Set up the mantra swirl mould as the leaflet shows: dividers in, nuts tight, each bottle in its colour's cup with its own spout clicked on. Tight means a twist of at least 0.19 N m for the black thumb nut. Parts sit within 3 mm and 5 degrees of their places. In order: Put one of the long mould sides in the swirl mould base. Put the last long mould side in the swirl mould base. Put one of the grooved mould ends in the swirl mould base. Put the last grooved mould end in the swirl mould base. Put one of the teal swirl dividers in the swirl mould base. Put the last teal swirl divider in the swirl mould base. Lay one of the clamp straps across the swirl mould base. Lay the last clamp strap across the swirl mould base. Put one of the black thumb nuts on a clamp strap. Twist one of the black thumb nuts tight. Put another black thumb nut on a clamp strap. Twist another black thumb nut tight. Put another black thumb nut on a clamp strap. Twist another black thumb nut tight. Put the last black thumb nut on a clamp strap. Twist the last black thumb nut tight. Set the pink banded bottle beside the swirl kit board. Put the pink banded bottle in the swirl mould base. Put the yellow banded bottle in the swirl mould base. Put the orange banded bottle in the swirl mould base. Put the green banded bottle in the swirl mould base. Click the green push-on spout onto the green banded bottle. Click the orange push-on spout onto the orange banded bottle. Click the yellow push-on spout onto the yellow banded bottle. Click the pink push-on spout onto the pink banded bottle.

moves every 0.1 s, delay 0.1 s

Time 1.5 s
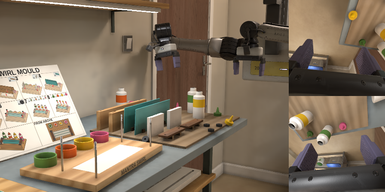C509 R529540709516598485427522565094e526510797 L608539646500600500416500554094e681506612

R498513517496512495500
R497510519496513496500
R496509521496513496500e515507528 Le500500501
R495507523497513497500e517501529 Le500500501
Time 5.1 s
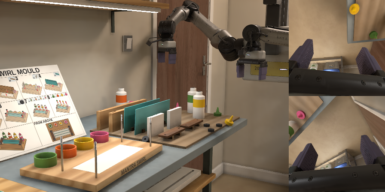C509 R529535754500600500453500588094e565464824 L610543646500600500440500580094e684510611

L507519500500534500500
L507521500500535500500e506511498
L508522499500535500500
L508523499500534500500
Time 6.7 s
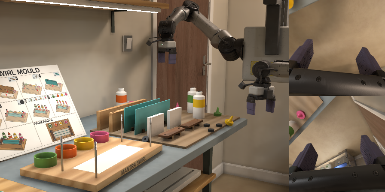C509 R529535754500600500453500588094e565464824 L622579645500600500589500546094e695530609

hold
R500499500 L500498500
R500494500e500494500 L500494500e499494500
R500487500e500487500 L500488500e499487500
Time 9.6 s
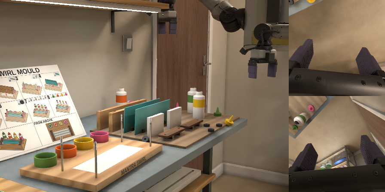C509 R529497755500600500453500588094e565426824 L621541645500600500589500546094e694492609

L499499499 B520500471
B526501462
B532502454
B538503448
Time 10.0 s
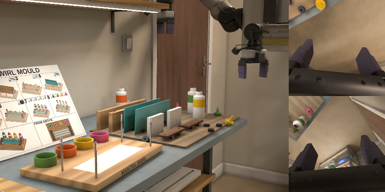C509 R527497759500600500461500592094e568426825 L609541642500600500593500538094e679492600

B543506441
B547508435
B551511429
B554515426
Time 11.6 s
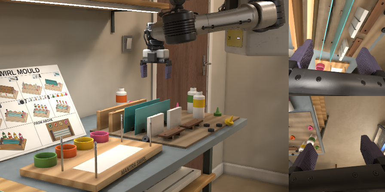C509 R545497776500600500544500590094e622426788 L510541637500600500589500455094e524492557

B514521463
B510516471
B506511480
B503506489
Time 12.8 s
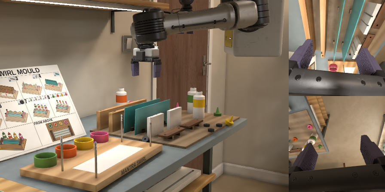C509 R555497774500600500556500583094e633426775 L501540641500600500582500443094e504491559

L473530511500498500460
L480529509500499501460
L490522505
L497513502
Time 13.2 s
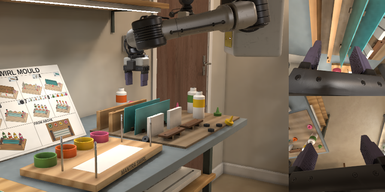C509 R555497774500600500556500583094e633426775 L491551645500600500584500447058e503497564

hold
L500501500
hold
hold
L500510501
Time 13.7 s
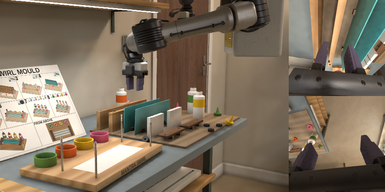C509 R555497774500600500556500583094e633426775 L490555645500600500585500447036e504499565

L500522502
L501532503
L501535504
L500534503
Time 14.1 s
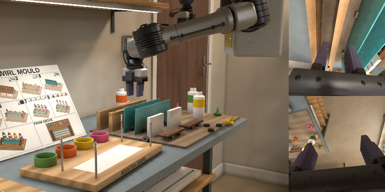C509 R555497774500600500556500583094e633426775 L490563646500600500585500447036e505504566

L500530501e503512505
L500524500
L500517500
L500510500
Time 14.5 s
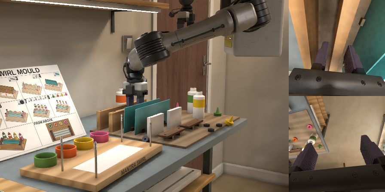C509 R555497774500600500556500583094e633426775 L490576647500600500585500447036e506510569

hold
hold
L500500500500500500473
hold
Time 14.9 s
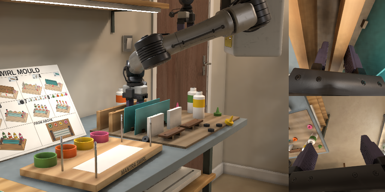C509 R555497774500600500556500583094e633426775 L490579647500600500585500447036e506511569

hold
hold
hold
hold
hold
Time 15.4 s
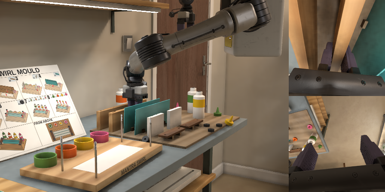C509 R555497774500600500556500583094e633426775 L490579647500600500585500447018e506511569

hold
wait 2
L500495500
L500488500
L499473500
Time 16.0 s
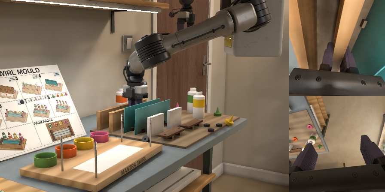C509 R555497774500600500556500583094e633426775 L490578647500600500585500447018e506511569

L499458499
L500450492
L499450482
L499461470
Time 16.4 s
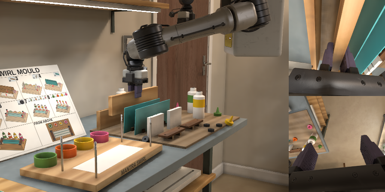C509 R555497774500600500556500583094e633426775 L490562645500600500585500447018e505503566

L499475459500499499500e509482460
L499486449e515485453
L498490442500498500500
L498491438
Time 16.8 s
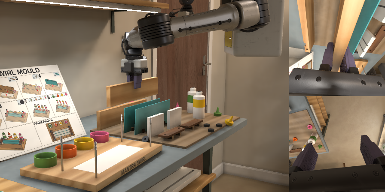C509 R555497774500600500556500583094e633426775 L490550628500600501585500447018e508495549

L498491438
L498491438499499500500
L499491438499498500500
L499491438500498500500e538487459
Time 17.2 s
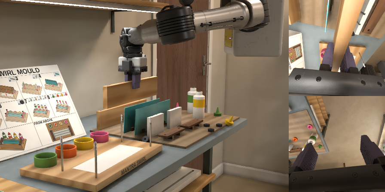C509 R555497774500600500556500583094e633426775 L489546597500600500586500449018e522491526

L498491437500498500500e540487462
L498491438e539489468
L498491438
L498491438500498500500
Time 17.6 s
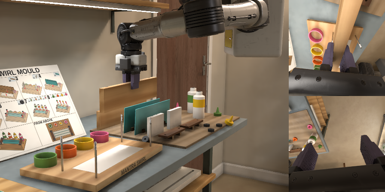C509 R555497774500600500556500583094e633427775 L488542570500600501587500451017e539486510

L498491438
L499491438499498500500
L499492439
L499493441
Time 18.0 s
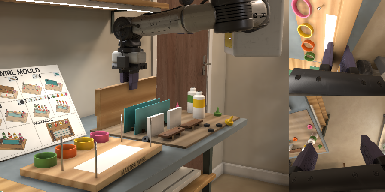C509 R555497774500600500556500583094e633426775 L488539542500600500588500453018e555483500

L499495445500498500500
L499504454
L498514465
L499522482
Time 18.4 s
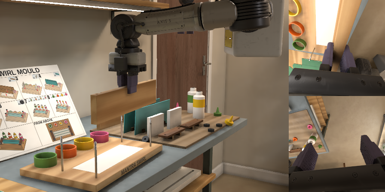C509 R555497774500600500556500583094e633426775 L487539520500600501589500454018e565482497

L500526495
L500519501
L499510501
L499503500
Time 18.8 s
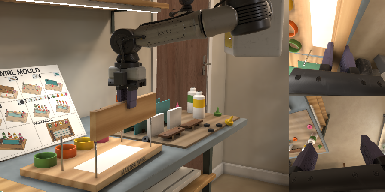C509 R555497774500600500556500583094e633426775 L487549517500600500589500454018e564484497

hold
hold
L499499500
L498500499500500499500e495497501
L498502499
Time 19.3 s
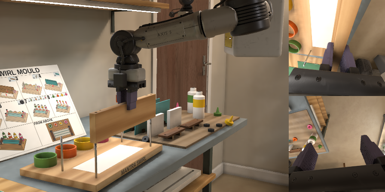C509 R555497774500600500556500583094e633426775 L487549517500600500589500454018e564484497

L499504500
hold
hold
hold
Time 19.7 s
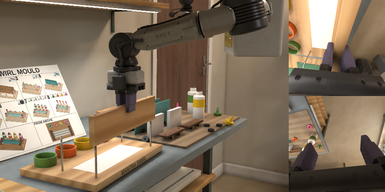C509 R555497774500600500556500583094e633426775 L487551517501600500589499454018e563484497

L500510500
L500523500
L500531500
L499532500
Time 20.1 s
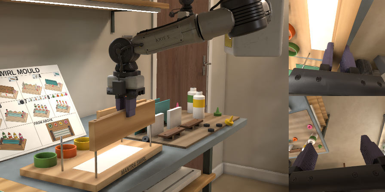C509 R555497774500600500556500583094e633426775 L487556517501600500589499454018e562485498

L500531500
L500529500499500500516
L500521500
L500511500
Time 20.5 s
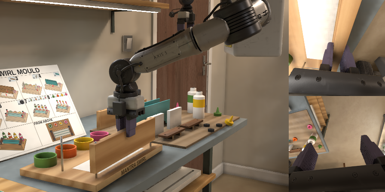C509 R555497774500600500556500583094e633426775 L487570517501600500589499454018e558489500

hold
L500500500
hold
hold
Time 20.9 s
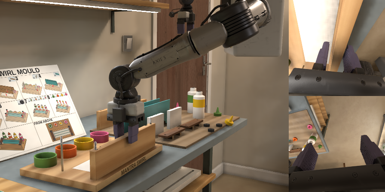C509 R555497774500600500556500583094e633426775 L486573517501600499589499454034e557490500

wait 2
L500495500
L500489500
L499481499
L499474502500500500503
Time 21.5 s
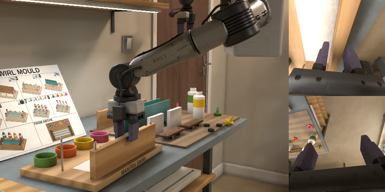C509 R555497774500600500556500583094e633426775 L487571517501600500589499454034e558490500

L499470517
L498470534500501500500
L496479548e486495505
L496489556500501500500
